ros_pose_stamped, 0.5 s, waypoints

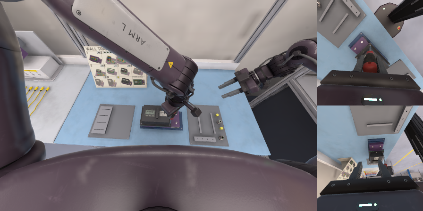R 447 -326 263, 0 67 -75, -100 0 1, 48. L 340 -70 230, 0 0 -100, -62 78 0, 33. Base. Head 0 60. Camera 122 -4 692, 49 0 -87, 0 -100 0
right_pose: {position: {x: 0.4475, y: -0.3263, z: 0.2627}, orientation: {x: -0.658, y: 0.663, z: 0.255, w: 0.250}}
right_gripper: {position: 0.0475}
left_pose: {position: {x: 0.3396, y: -0.0695, z: 0.2296}, orientation: {x: -0.329, y: 0.944, z: -0.002, w: 0.001}}
left_gripper: {position: 0.0328}
base: {forward: 0.0000, left: 0.0000, turn_left: 0.000}
head: {pan: 0.001, tilt: 1.051}

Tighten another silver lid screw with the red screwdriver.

right_pose: {position: {x: 0.4467, y: -0.3263, z: 0.2630}, orientation: {x: -0.658, y: 0.663, z: 0.254, w: 0.250}}
left_pose: {position: {x: 0.3387, y: -0.0702, z: 0.2308}, orientation: {x: -0.789, y: 0.615, z: -0.002, w: 0.001}}
left_gripper: {position: 0.0000}
